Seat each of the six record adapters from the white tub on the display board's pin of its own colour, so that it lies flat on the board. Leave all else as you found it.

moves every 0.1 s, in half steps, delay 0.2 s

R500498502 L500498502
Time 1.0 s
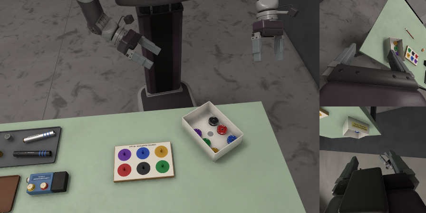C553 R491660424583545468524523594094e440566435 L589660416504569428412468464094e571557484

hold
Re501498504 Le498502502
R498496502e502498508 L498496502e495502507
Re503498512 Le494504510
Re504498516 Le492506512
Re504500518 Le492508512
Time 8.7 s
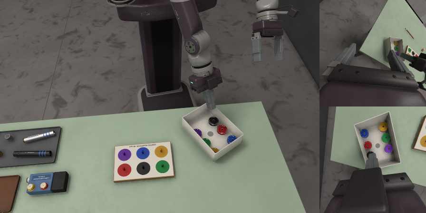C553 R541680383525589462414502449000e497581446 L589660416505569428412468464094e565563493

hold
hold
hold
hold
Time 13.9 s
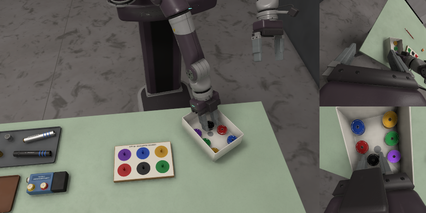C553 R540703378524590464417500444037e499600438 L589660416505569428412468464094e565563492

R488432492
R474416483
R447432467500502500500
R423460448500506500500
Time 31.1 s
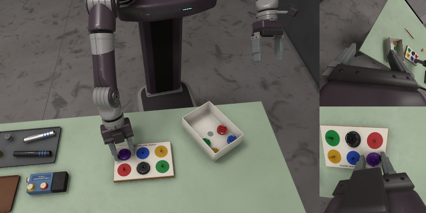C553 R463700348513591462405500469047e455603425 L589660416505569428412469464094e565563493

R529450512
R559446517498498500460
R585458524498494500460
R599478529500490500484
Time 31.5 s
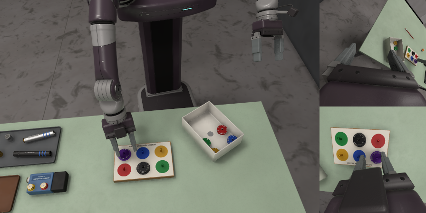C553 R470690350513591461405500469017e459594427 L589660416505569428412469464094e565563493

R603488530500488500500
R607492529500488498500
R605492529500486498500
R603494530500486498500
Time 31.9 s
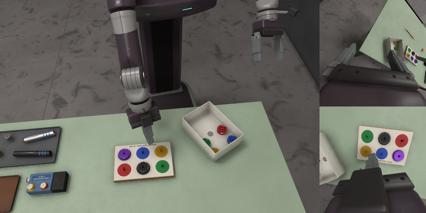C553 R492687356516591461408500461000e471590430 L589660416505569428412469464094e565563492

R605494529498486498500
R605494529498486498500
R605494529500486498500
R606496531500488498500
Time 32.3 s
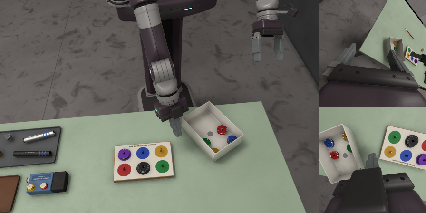C553 R515686362520590462412499452000e482590434 L589660416505569428412468464094e565563493

R605496529498490498500
R603496528498490498500
R594496526
R580500525
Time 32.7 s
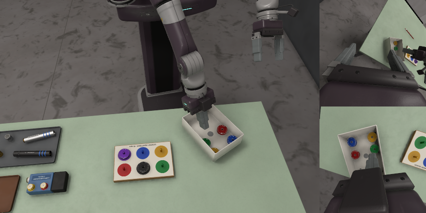C553 R538686369524590463416499445000e494594438 L589660416505569428412468464094e565563493

R555500518
R531500509
R513500505
hold
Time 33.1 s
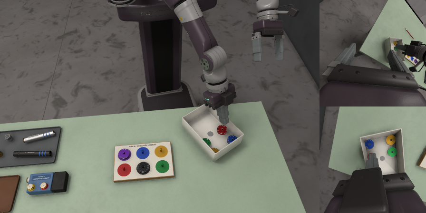C553 R551686372524590463417499444000e501598441 L589660417505569428412468464094e565563493

hold
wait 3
R496498501
R494498501
hold
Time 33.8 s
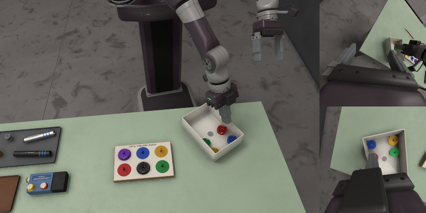C553 R552686372524590463417500444000e501599441 L589660416505569428412468464094e565563492

hold
hold
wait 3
R498510502500498500500
R498526502
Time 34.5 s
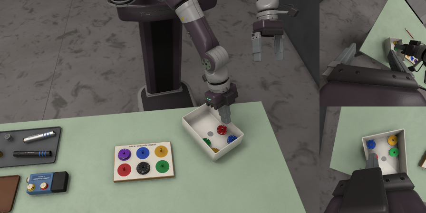C553 R551686372524590463417500444000e501598441 L589660416505569428412468464094e565563492

R497546503
R497558503
R497550503
R498532502
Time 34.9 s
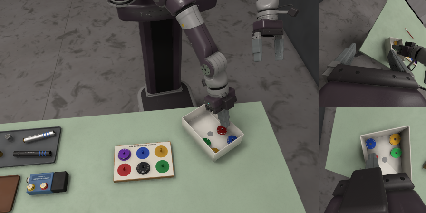C553 R551695373524590464417500444000e502605440 L589660416505569428412468464094e565563492

R498518502
R496512501
R488504494
R477504489
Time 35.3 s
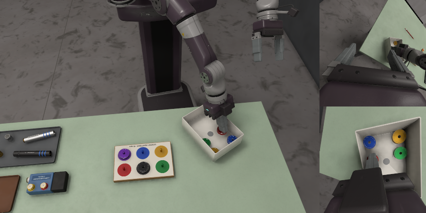C553 R551701372525590464417500444000e502610439 L589660417505569428412468464094e565563493

R470504484
R470504484
R479504490
hold
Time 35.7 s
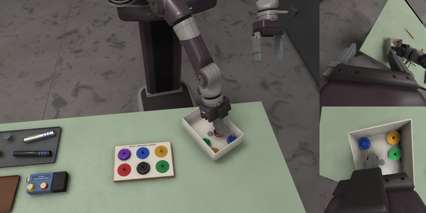C553 R547701369525590463417500444000e500610437 L589660417505569428412468464094e565563492

hold
hold
R498498502
R499492504502500500540
R501490504500500500540
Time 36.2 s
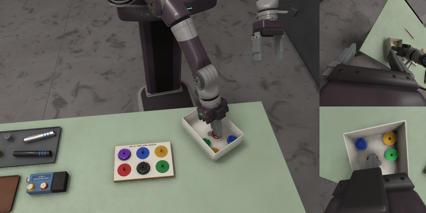C553 R546701369525590464417500444000e499610437 L589660416505569428412468464094e565563492

R498492502500500500532
R498496502
R498500502
R499510504
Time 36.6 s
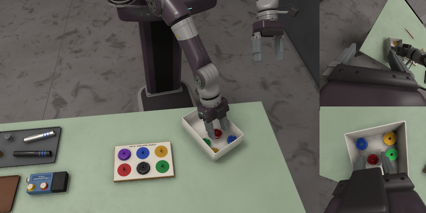C553 R546700369525590464417500444048e499609437 L589660417505569428412468464094e565563493

R499516504
R500512502
R500504502
hold
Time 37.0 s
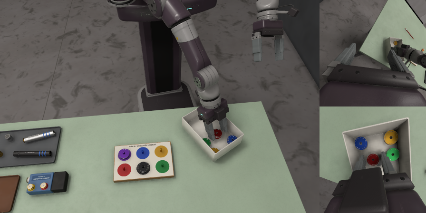C553 R546703369525590464417500444048e499611437 L589660416505569428412468464094e565563492

R497498503
hold
R498498500500500500477
hold
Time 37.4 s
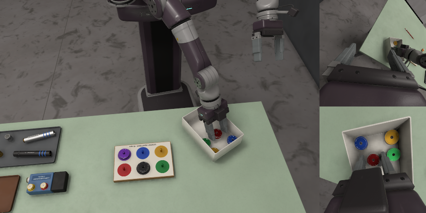C553 R546703369525590464417500444048e499611437 L589660416505569428412468464094e565563493

hold
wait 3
R497478503
R494456501
R482428494
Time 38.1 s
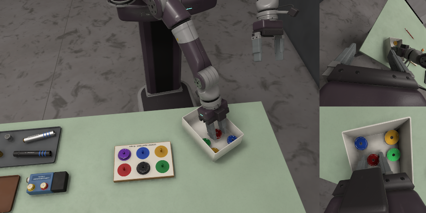C553 R546703369524590464417500444037e499610437 L589660416505569428412468464094e565563493

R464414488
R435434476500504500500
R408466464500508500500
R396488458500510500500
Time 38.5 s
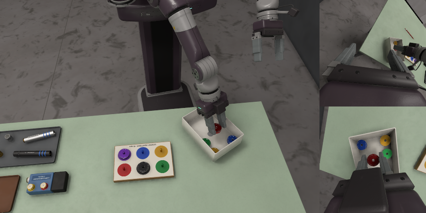C553 R541687367525590463417500444037e494597437 L589660417504569428412468464094e565563492

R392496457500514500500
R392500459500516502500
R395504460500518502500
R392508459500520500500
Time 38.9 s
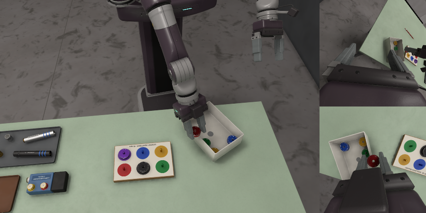C553 R519685358522590462413501451037e483595432 L589660416504569428412468464094e565563492

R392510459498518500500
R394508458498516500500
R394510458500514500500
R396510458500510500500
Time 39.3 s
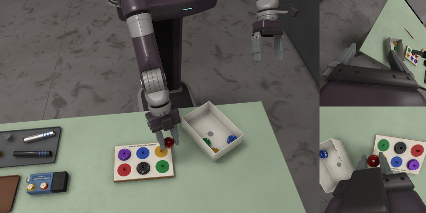C553 R497687348516590459407500463037e471598428 L589660416504569428412468464094e565563493

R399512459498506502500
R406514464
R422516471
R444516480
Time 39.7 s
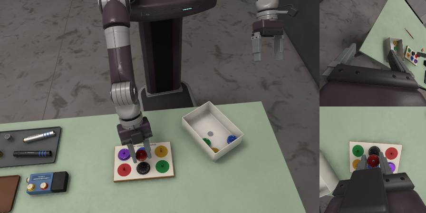C553 R474690339513590459405500469037e460608424 L589660416505569428412468464094e565563493

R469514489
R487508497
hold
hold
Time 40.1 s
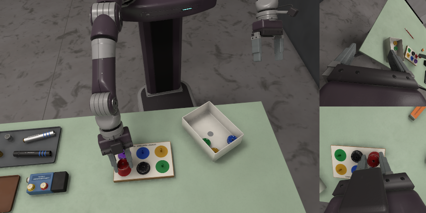C553 R464694334513590459405500469037e455617423 L589660416505569428412469464094e565563493

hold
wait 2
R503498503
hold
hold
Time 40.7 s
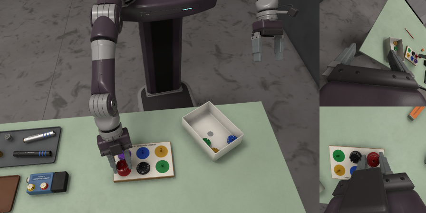C553 R464694334513590458405499469037e455617423 L589660416505569428412469464094e565563493

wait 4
R501498504500500498509
R501502504
R501504504
R500504502
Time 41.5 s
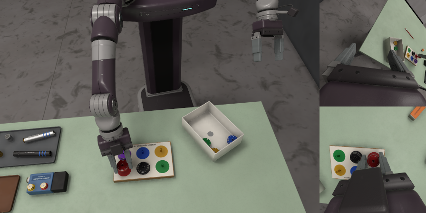C553 R464694335514590458405500469037e455617423 L589660416505569428412468464094e565563493

R500504502
R499502504
R499504504
R498506502
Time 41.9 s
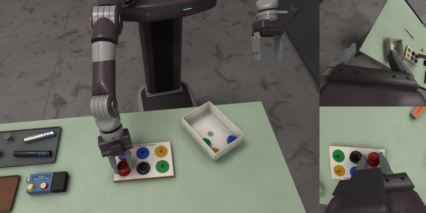C553 R464696334514590458405500469038e455618423 L589660416505569428412468464094e565563493

R501510504
R501516504
R500516502
R501516504502500500509
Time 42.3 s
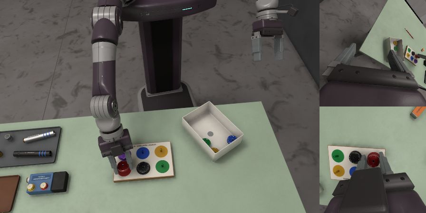C553 R464697334514590458405500469038e455620423 L589660417505569428412468464094e565563492

R499514504
R499512504
hold
hold
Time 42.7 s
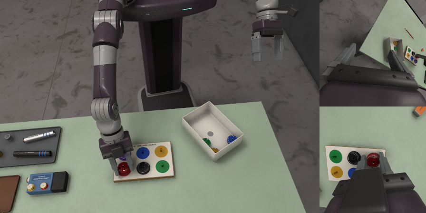C553 R464699334514590458405500469038e455623423 L589660417505569428412468464094e565563492

hold
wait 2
R501498504500500500510
R501498504500500500508
hold
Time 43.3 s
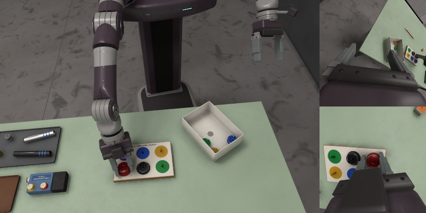C553 R464700334514590458405500469038e455623423 L589660416505569428412468464094e565563493

hold
hold
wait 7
R499482504
R503464505
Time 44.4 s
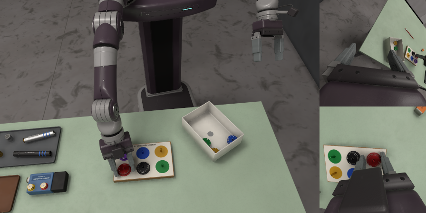C553 R464700334514590459405500469046e455623423 L589660416505569428412468464094e565563493

R525448513500498500500
R554442521498496500460
R578454529498492500460
R592474535500488500466
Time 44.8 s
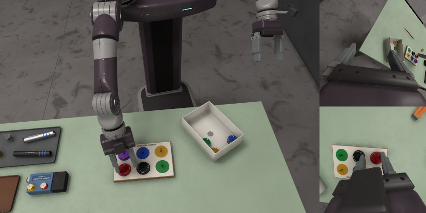C553 R470691336514590458405500468034e458610424 L589660416505569428412469464094e565563493

R599486537500486500500
R601490537500486500500
R601490537500486498500
R601492539500484498500
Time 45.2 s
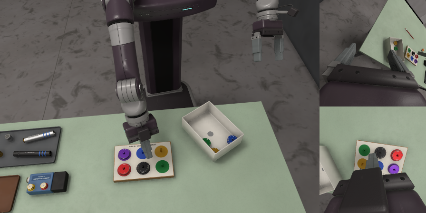C553 R491687344518589459409499459000e469601427 L589660416505569428412469464094e565563492

R599494539500484498500
R599494537498484498500
R599494537498486498500
R598494535500490498500
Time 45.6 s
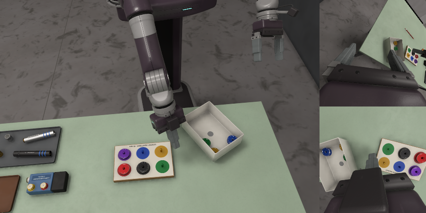C553 R512686352523589460414499449000e479598430 L589660416505569428412468464094e565563493

R585496532500494498500
R572500527500496498500
R551500519
R529500512
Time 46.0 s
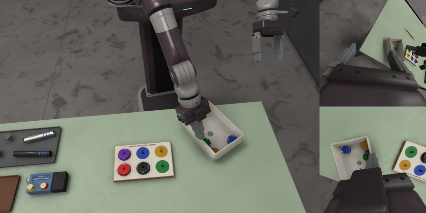C553 R531686358526588461417500445000e489599434 L589660416505569428412468464094e565563493

R512500508
hold
hold
hold
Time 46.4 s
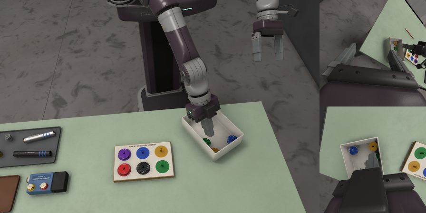C553 R536686360526588461417500445000e492600435 L589660416505569428412468464094e565563493

hold
hold
R496498501
hold
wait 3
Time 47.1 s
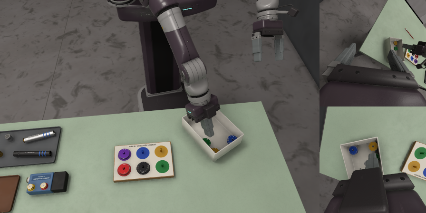C553 R535686360526588461417500445000e491600435 L589660416505569428412468464094e565563493

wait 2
R498510500
R498526502
R498546502
R498556502
R498550502
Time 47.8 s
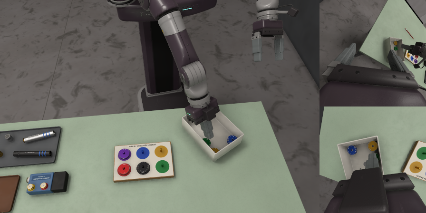C553 R536692360526588461417500445000e492604434 L589660416505569428412468464094e565563492

R497532503
R497518503
R501510504
R508506508
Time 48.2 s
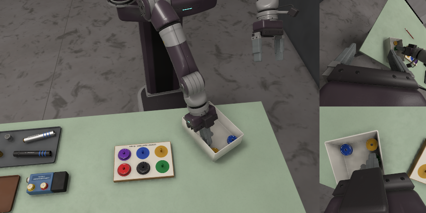C553 R535700360526588461417500444000e492611433 L589660416505569428412468464094e565563493

R518502514
R525502521
R525502521
R516502515
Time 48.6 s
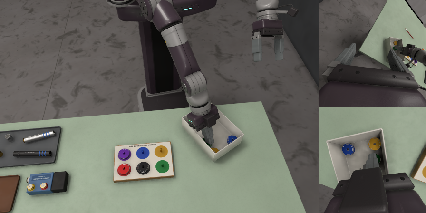C553 R539700362526588461417500445000e494611434 L589660417505569428412468464094e565563492

hold
hold
hold
R496496501
R494492501500500502540
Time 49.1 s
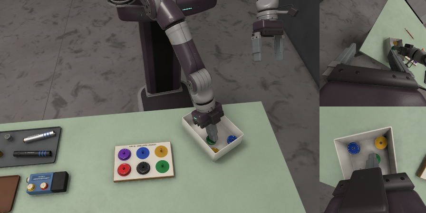C553 R541700364526588461417500445000e496611435 L589660416505569428412468464094e565563492

R496490499500500500540
R498494500500500500535
hold
R497500503
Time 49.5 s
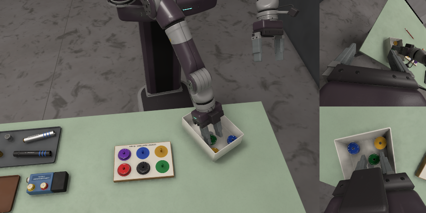C553 R541699363526588461417500445048e496610435 L589660416505569428412468464094e565563493

R496508501
R496516501
R496514501
hold
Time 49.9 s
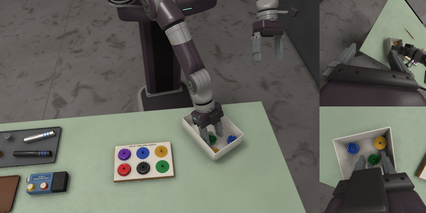C553 R541702363526588461417500445048e496612435 L589660416505569428412468464094e565563493

hold
R498498502500500500477
R498498502
hold
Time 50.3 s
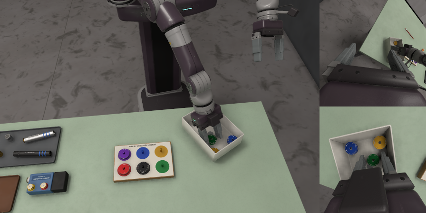C553 R541702363526588461417500445042e496613435 L589660416505569428412468464094e565563493

hold
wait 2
R497482503
R498462502
R505432505
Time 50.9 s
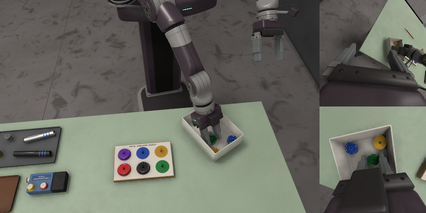C553 R541701363526588461417500445037e496612435 L589660416505569428412468464094e565563493

R506416507
R475430487500502500500
R439458467502504500500
R418484453502506500500
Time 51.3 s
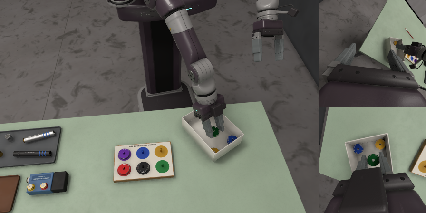C553 R539687363525588460416499445037e494600436 L589660417504569428412468464094e565563492

R408500447500508500500
R407510449498508500500
R409512451498506500500
R411514450500506500500
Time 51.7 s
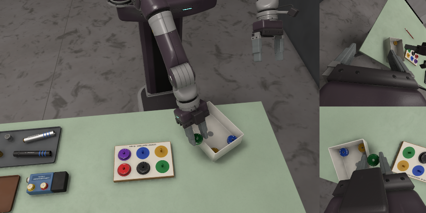C553 R521686351524588460414500449037e484602431 L589660416505569428412468464094e565563492

R411516450
R420520457
R435520466
R456518477498502500500
